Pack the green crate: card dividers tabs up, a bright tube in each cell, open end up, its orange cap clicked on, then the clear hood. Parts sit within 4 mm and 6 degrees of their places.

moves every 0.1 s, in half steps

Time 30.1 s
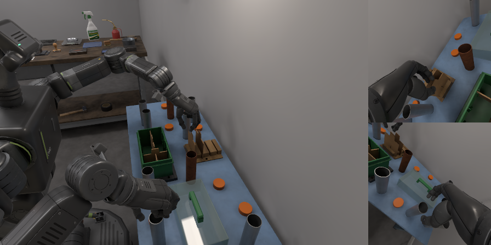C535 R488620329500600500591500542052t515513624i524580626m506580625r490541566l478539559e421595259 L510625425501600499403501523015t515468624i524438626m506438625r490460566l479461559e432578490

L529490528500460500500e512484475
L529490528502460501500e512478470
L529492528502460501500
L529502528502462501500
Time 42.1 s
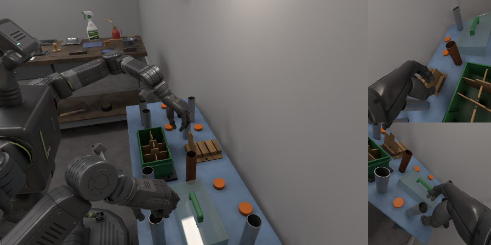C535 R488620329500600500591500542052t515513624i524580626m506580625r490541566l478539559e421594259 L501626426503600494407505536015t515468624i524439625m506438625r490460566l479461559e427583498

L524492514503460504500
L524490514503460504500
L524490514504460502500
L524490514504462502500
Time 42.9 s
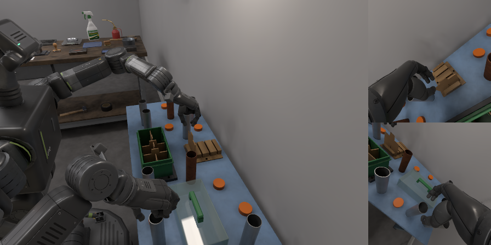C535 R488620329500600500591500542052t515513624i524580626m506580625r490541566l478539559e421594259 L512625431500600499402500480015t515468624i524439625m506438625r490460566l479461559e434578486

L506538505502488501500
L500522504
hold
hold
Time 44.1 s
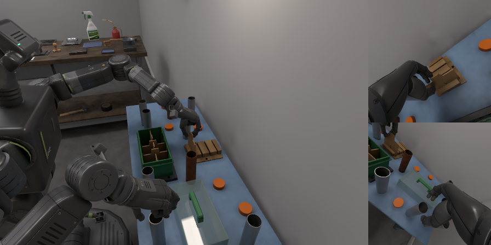C535 R488620329500600500591500542052t515513624i524580626m506580625r490541566l478539559e421595259 L513641432500600500403500475015t515468624i524439625m506438625r490460566l479461559e436586486

Le501498498
hold
Lt500498500i500503500m500502500
Lt500496500i500505500m500504500
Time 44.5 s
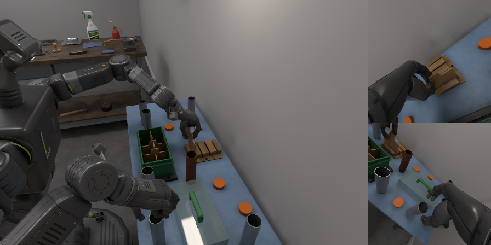C535 R488620329500600500591500542052t515513624i524580626m506580625r490541566l478539559e421595259 L513642432500600500403500475015t515468624i524439625m506438625r490460566l479461559e436586486

Li500505500m500504500
Lt500496500i500505500m500504500
Lt500497500i500505500m500504500
Lt500497500i499506500m500504500
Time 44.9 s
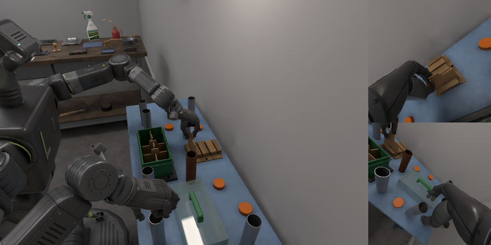C535 R488620329500600500591500542052t515513624i524580626m506580625r490541566l478539559e421595259 L513642432500600500403500475003t515463624i524446626m506444625r490460566l479461559e436586486

Lt500496500m500504500
Lt500499500i499502499m501500500
Lt502478491i497512495m499509495r500499499l500500499
Lt506459475i494522488m498518488r500500497l501500497
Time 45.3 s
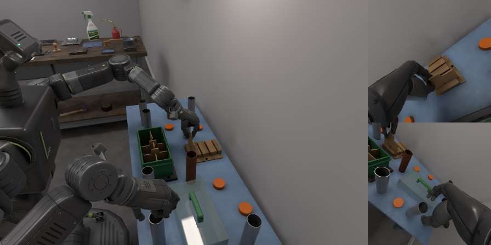C535 R488620329500600500591500542052t515513624i524580626m506580625r490541566l478539559e421595259 L513642432500600500403500475000t515461624i524448626m506447625r490460565l479461559e436586486

Lt510449460i492529482m498525482
Lt509451462m498524483r500500497l501499497
Lt509451462i491530482m497525483r500500497
Lr500500497l500500498
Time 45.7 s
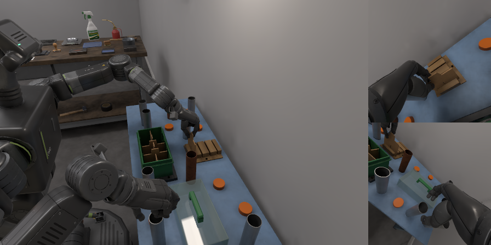C535 R488620329500600500591500542052t515513624i524580626m506580625r490541566l478539559e421595259 L513642432500600500403500475000t515459623i524448626m506448624r490460561l479460555e436586486

Lr500500497l500500498
hold
Lr500499497l500499498
hold
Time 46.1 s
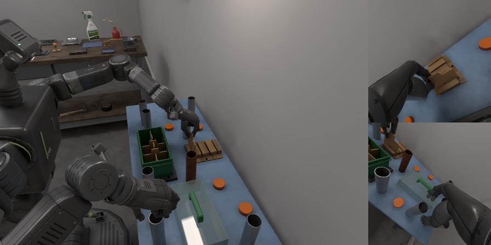C535 R488620329500600500591500542052t515513624i524580626m506580625r490541566l478539559e421595259 L513642432500600500403500474000t515459623i524448626m506448624r490459558l479460553e436586486

L496498500
Li491530481r499499499l500499499
hold
hold
L497472501r500498499l500500499
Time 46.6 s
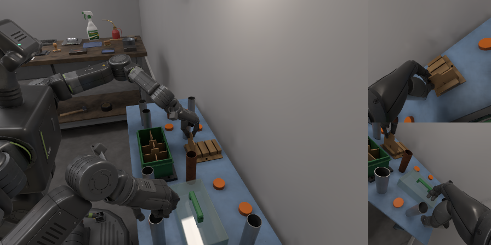C535 R488620329500600500591500542052t515513624i524580626m506580625r490541566l478539559e421595259 L513642432500600500403500475000t515459623i524448626m506448624r490458557l478458552e436586486

L497442501
L494408499498504499500
L487398500498510499500e487454505
L480412499500522500500e479462516
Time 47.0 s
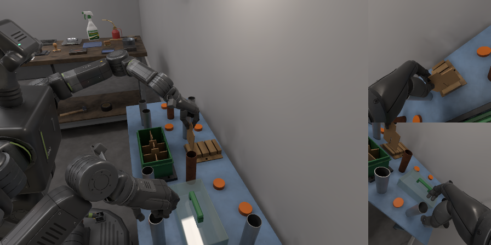C535 R488620329500600500591500542052t515513624i524580626m506580625r490541566l478539559e421595259 L512627432500600500403500477000t515459623i524449626m506448624r490457556l478458551e435579487

L473440500500534500500e477476524
L469464500498540499500
L469476500499540497500
L467480499499540497500
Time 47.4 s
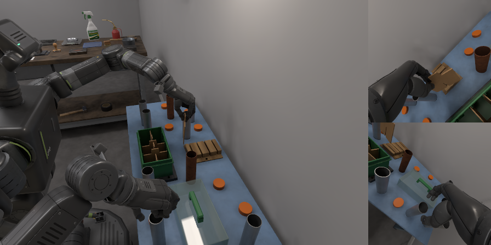C535 R488620329500600500591500542052t515513624i524580626m506580625r490541566l478539559e421594259 L507618431501600499400501498000t515459623i524449626m506448624r490457556l478458551e430576493

L467482499498540499500
L468480498498540499500
L470482498498540499500
L468480498498540499500
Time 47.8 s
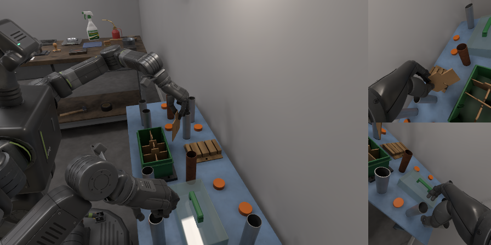C535 R488620329500600500591500542052t515513624i524580626m506580625r490541566l478539559e421594259 L501615431502600498404502529000t515459623i524449626m506448624r490457556l478458551e425578498

L469480500498540499500e480506522
L467480499498540499500e482502518
L467482499498540499500
L467482499498540499500
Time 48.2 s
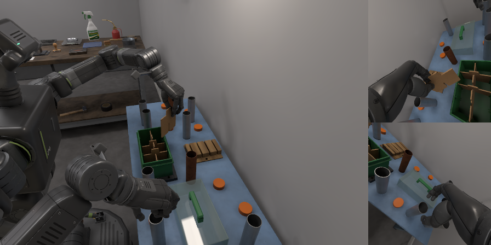C535 R488620329500600500591500542052t515513624i524580626m506580625r490541566l478539559e421594259 L495611430502600497416503554000t515459623i524449626m506448624r490457556l478458551e422580502

L469482500498540499500
L469480500499540497500
L469480500499540497500
L467480499498540499500
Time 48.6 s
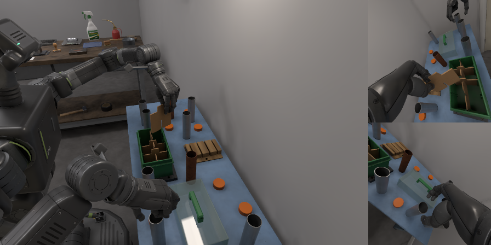C535 R488620329500600500591500542052t515513624i524580626m506580625r490541566l478539559e421594259 L489608430502600496434505575000t515459623i524449626m506448624r490457556l478458551e420583504

L468480498498540499500
L468482498500540500500
L470486498500540500500
L470506498498538499500e502512501
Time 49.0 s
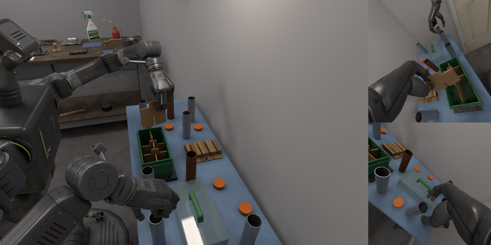C535 R488620329500600500591500542052t515513624i524580626m506580625r490541566l478539559e421594259 L483604429501600495458505590000t515459623i524449626m506448624r490457556l478458551e421585504

L471530499498536499500
L479550501500524500500
L488554501
L495538502500502500500
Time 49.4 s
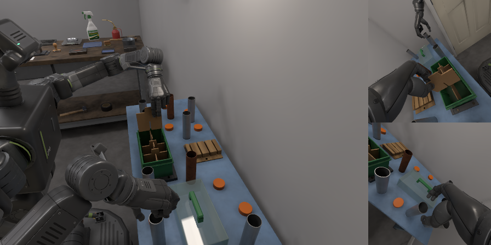C535 R488620329500600500591500542052t515513624i524580626m506580625r490541566l478539559e421594259 L479613429501600494474506596000t515459623i524449626m506448624r490457556l478458551e421590505

hold
hold
hold
L499506502498498499500
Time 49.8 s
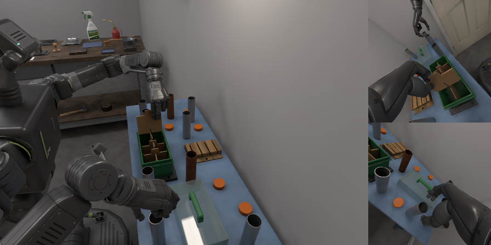C535 R488620329500600500591500542052t515513624i524580626m506580625r490541566l478539559e421594259 L479615429501600494474506596000t515459623i524449626m506448624r490457556l478458551e421591506

L499516502496496500500
L499522502
L497520501
L497516501
